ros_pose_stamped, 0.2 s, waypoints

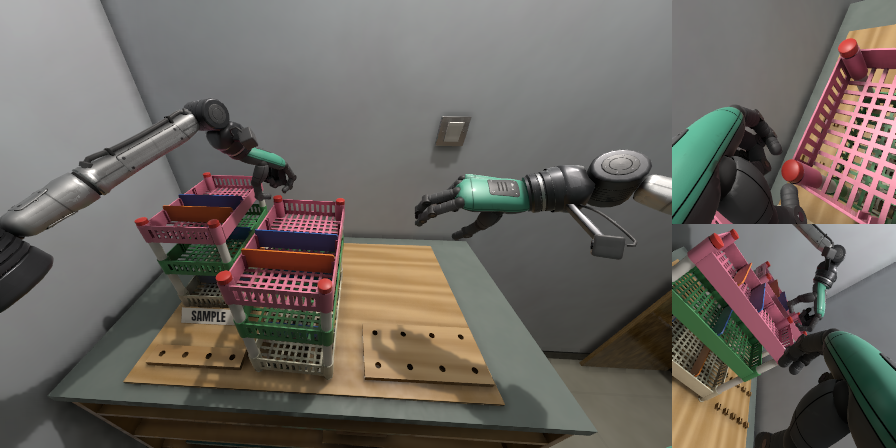R 434 -245 1196, 44 30 -84, 17 90 41, 70, tips 15 4 124, 23 89 125, 6 89 125, -10 41 66, -21 39 59. L 617 86 1183, 0 0 -100, -66 75 0, 19, tips 17 -23 106, 17 -71 107, 6 -43 74, -10 -41 63, -22 -40 58. Base. Camera 101 -9 1440, 82 -9 -56, -10 -99 0
right_pose: {position: {x: 0.4336, y: -0.2446, z: 1.1962}, orientation: {x: 0.131, y: 0.951, z: 0.186, w: 0.208}}
right_gripper: {position: 0.0699}
right_thumb: {thumb_x: 0.0150, thumb_y: 0.0042, thumb_z: 0.1241}
right_index: {index_x: 0.0233, index_y: 0.0889, index_z: 0.1253}
right_middle: {middle_x: 0.0065, middle_y: 0.0892, middle_z: 0.1254}
right_ring: {ring_x: -0.0101, ring_y: 0.0405, ring_z: 0.0656}
right_little: {little_x: -0.0213, little_y: 0.0389, little_z: 0.0591}
left_pose: {position: {x: 0.6168, y: 0.0863, z: 1.1827}, orientation: {x: 0.352, y: -0.936, z: 0.000, w: 0.000}}
left_gripper: {position: 0.0187}
left_thumb: {thumb_x: 0.0172, thumb_y: -0.0233, thumb_z: 0.1062}
left_index: {index_x: 0.0172, index_y: -0.0706, index_z: 0.1074}
left_middle: {middle_x: 0.0061, middle_y: -0.0433, middle_z: 0.0736}
left_ring: {ring_x: -0.0100, ring_y: -0.0410, ring_z: 0.0626}
left_little: {little_x: -0.0220, little_y: -0.0396, little_z: 0.0578}
base: {forward: 0.0000, left: 0.0000, turn_left: 0.000}

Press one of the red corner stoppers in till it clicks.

right_pose: {position: {x: 0.4339, y: -0.2439, z: 1.1966}, orientation: {x: 0.134, y: 0.949, z: 0.186, w: 0.215}}
right_gripper: {position: 0.0692}
right_thumb: {thumb_x: 0.0151, thumb_y: 0.0041, thumb_z: 0.1241}
right_index: {index_x: 0.0232, index_y: 0.0891, index_z: 0.1252}
right_ring: {ring_x: -0.0102, ring_y: 0.0404, ring_z: 0.0658}
right_little: {little_x: -0.0210, little_y: 0.0390, little_z: 0.0592}
left_pose: {position: {x: 0.6164, y: 0.0862, z: 1.2127}, orientation: {x: 0.353, y: -0.936, z: 0.000, w: -0.001}}
left_gripper: {position: 0.0189}
left_thumb: {thumb_x: 0.0172, thumb_y: -0.0229, thumb_z: 0.1058}
left_index: {index_x: 0.0173, index_y: -0.0707, index_z: 0.1074}
left_middle: {middle_x: 0.0061, middle_y: -0.0433, middle_z: 0.0738}
left_ring: {ring_x: -0.0100, ring_y: -0.0410, ring_z: 0.0646}
left_little: {little_x: -0.0215, little_y: -0.0395, little_z: 0.0571}
base: {forward: -0.0001, left: 0.0007, turn_left: 0.000}
